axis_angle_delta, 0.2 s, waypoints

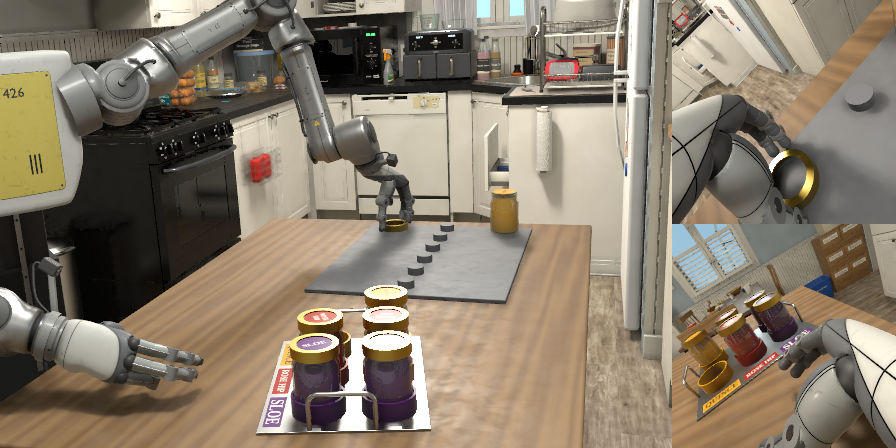R 624 98 45, -12 88 -47, 99 14 0, 76, tips 11 5 133, 25 97 135, 7 97 135, -11 43 71. L 200 797 27, 0 0 -100, 34 -94 0, 68, tips 12 -9 134, 26 -93 136, 7 -92 136, -11 -43 71. Base. Camera 1614 -246 484, -82 51 -25, 54 84 -6

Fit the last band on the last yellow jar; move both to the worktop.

right position: 0.0 0.0 0.0; rotation: 0.28 -0.79 -0.54 0.4; gripper: 7.6; thumb: 0.0 0.0 0.0; index: 0.0 0.0 0.0; middle: 0.0 0.1 0.0; ring: 0.0 0.0 0.0
left position: 0.0 -0.1 -0.1; rotation: 0.86 0.17 -0.48 0.1; gripper: 4.1; thumb: 0.1 -0.9 -0.1; index: -0.1 0.6 -0.1; middle: 0.0 0.8 0.0; ring: 0.0 0.0 0.0
base: 0.0 0.0 0.0
